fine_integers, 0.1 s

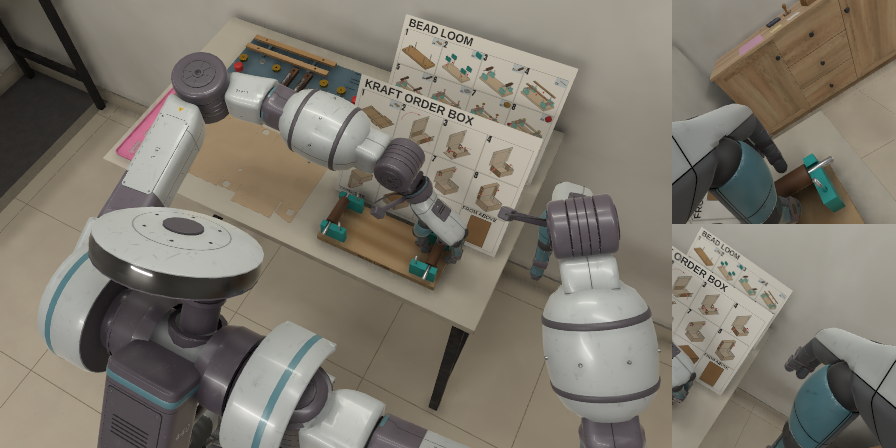R 545 -478 1127, 0 1 -100, 100 0 0, 119, tips 21 -14 152, 30 130 154, 6 130 155. L 578 -279 864, -1 0 -100, 1 100 0, 21, tips 22 -28 153, 22 -86 155, 9 -54 87. Base. Camera -93 -442 2068, 45 28 -85, 47 -88 -5
54545,-47842,112675,-22176,-22172,-59,11900,2129,-1358,15191,2994,12959,15360,575,13026,15451,57813,-27921,86407,-173,-31299,-52,2121,2161,-2830,15310,2240,-8594,15524,888,-5388,8692,0,0,0

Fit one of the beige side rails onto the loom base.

54551,-47841,112675,-22177,-22172,-60,11900,2124,-1353,15192,2996,12954,15362,572,13023,15453,57817,-27920,86511,-172,-31300,-50,1863,2158,-3044,15299,2233,-8559,15527,885,-5431,9155,-9,-8,1
